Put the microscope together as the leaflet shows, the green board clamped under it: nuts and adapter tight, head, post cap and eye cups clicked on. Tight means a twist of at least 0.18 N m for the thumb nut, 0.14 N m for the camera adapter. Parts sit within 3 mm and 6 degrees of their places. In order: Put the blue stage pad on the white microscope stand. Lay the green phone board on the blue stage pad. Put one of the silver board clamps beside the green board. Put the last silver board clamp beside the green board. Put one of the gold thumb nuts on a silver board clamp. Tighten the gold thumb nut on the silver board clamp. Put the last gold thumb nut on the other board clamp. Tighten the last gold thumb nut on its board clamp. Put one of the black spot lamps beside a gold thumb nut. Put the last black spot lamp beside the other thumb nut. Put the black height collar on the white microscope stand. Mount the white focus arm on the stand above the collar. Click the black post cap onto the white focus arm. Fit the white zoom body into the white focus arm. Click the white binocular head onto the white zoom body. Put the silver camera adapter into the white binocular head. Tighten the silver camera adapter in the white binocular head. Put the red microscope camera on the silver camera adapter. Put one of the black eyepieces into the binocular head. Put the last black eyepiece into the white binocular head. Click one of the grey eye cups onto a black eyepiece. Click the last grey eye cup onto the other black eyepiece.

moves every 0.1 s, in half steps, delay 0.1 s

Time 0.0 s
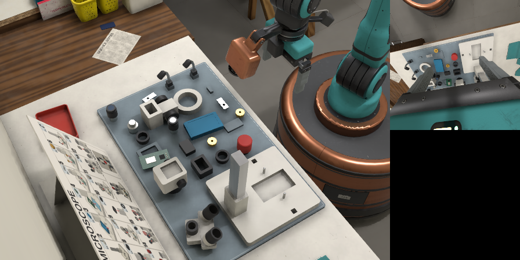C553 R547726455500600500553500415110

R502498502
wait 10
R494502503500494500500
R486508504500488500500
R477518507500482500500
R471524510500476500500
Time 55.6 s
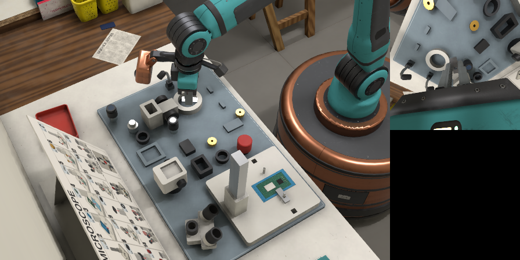C553 R493772473499600499489499401015

R561496460500544498500
R561498460500544498500
R563502456500544498500
R567504453500544498500
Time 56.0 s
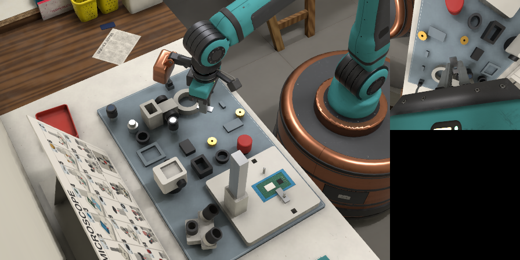C553 R504772466499600500463499407015

R572506444500544498500
R574502436500544498500
R575504428500542498500
R575506422500538498500
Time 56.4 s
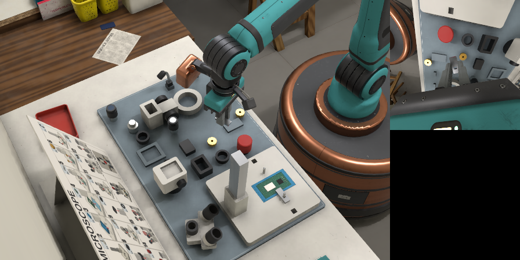C553 R516773456500600500439500421015

R574510418500534500500
R572512416498532500500
R572512418498530500500
R571510422498528498500
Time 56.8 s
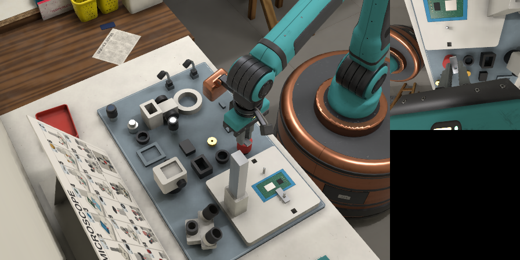C553 R529775441500600500423500436015

R564514431500524498500
R551520441500518498500
R537530457
R522532471
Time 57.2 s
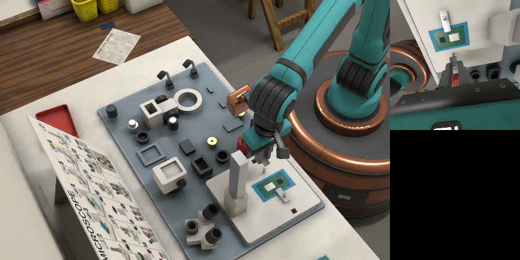C553 R540778429500600500415500447015

R512528486
R503522496498500500500
hold
hold
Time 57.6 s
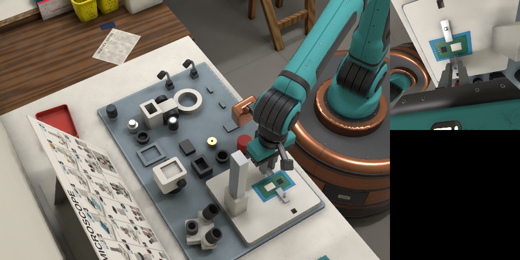C553 R542784426500600500415500448015

hold
R500498502
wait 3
R499498504
hold
hold
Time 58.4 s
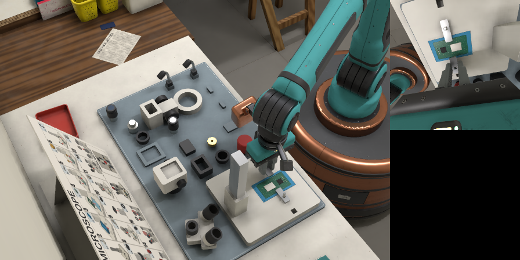C553 R542784427500600500415500448015

hold
R501498506
hold
R499500506
hold
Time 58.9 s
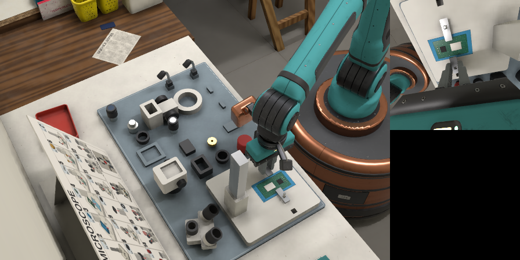C553 R542784427500600500415500448015

R499500504
R501500504
R500500502
R502500502
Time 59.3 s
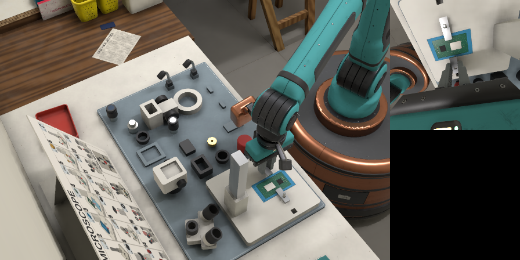C553 R541785427500600500415500448015

R502500502
R501500504
R501500504
hold
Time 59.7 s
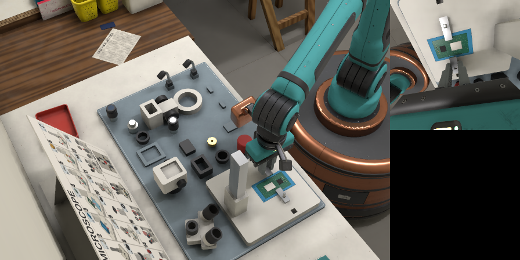C553 R541785427500600500415500448015

hold
R500502502
R498506502
R500510502
R500512502
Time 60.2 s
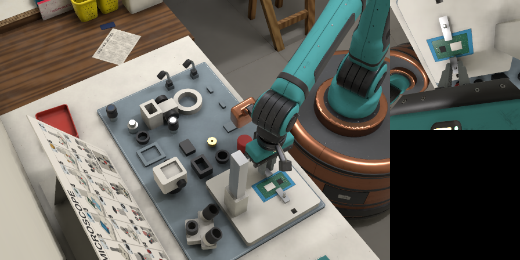C553 R541786427500600500415500448015

R501512504
R501512504
R501512504
R500510502
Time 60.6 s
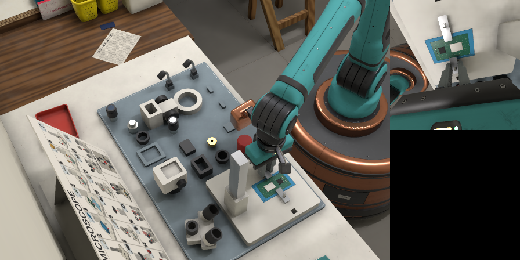C553 R542789427500600499415500448015

R500508502
R501504504
hold
hold
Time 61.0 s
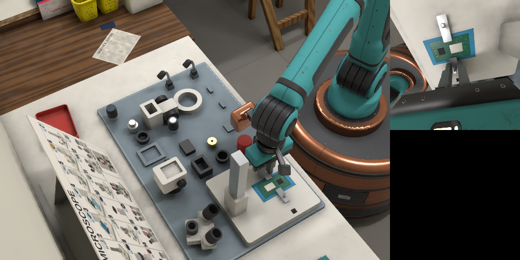C553 R541791427500600500415500448015

R501498504500500500515
R501498504500500500511
hold
hold
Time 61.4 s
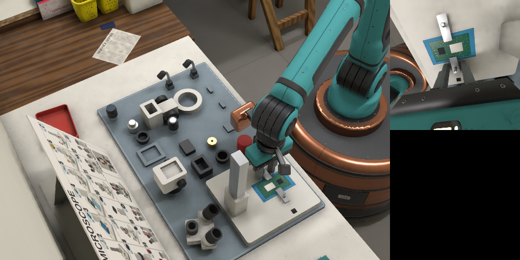C553 R541791428500600499415500448026

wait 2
R500484502
R498470502
R498448502
R495438505500496500505
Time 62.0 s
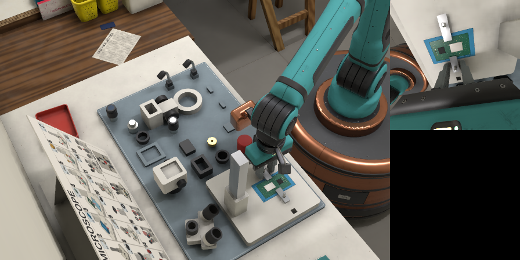C553 R541789428500600500415500448026

R480440515500486500500
R463454529500474500500
R449476541500464500500
R444490548500458500500
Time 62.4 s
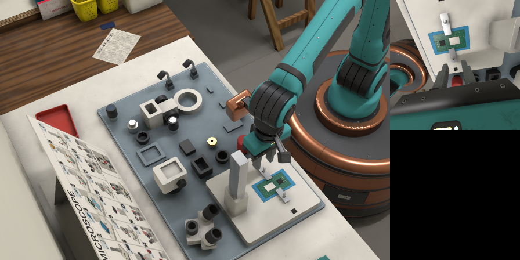C553 R538779430500600500419500442031

R440500552500456500500
R438500554500456500503
R439500556500456502500
R439500558500456502500
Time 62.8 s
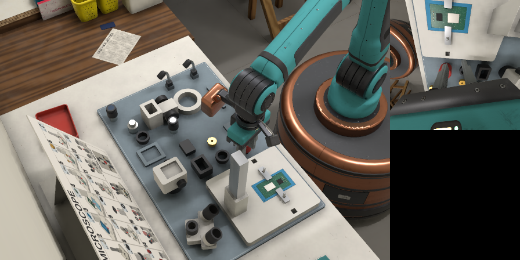C553 R528779438501600500437500423034

R439502558500456502500
R441506556500456500504
R442516554500458500500
R446528549500464500500
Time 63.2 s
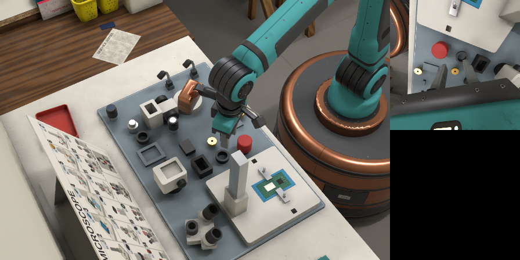C553 R517779448501600500460500408038

R456542538500476502500
R469552526
R486552516
R493544509
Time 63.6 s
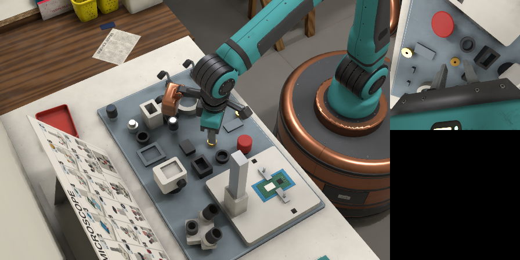C553 R508786455501600500476500403038

R499536504
R500528500
R502516500
hold
